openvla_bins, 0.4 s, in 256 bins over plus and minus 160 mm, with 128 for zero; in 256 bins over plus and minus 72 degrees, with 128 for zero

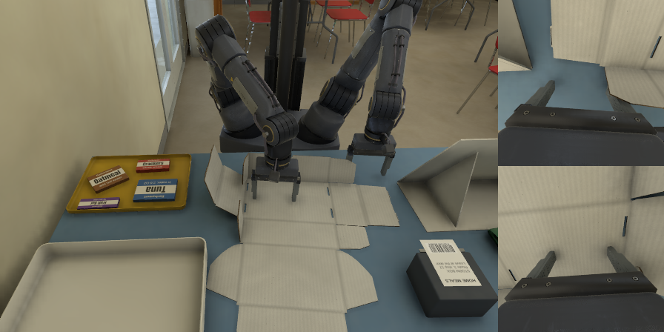R 72 84 925, -1 78 63, -100 -6 5, 101. L 359 13 1003, -1 77 64, -100 -5 5, 100. Base. Camera 665, 1 -77 -63

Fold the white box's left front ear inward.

128 128 128 128 128 128 233 110 139 85 128 128 128 232 128 128 128
